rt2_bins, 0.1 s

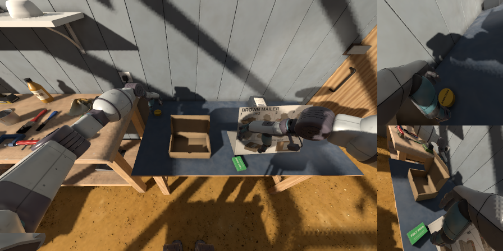R 479 -301 1005, 0 -1 -100, 76 66 -1, 78, tips 21 9 153, 30 107 155, 6 107 154. L 901 253 866, 0 0 -100, -87 49 0, 86, tips 21 -5 154, 30 -111 155, 5 -112 154. Base. Head 0 49. Camera 142 0 1518, 66 0 -75, 0 -100 0

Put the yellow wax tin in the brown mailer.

0 128 128 128 128 128 128 88 128 128 128 128 128 128 128 128 128 128 128 128 128 128 128 71 128 128 128 128 128 128 128 128 128 128 128 128 128 128
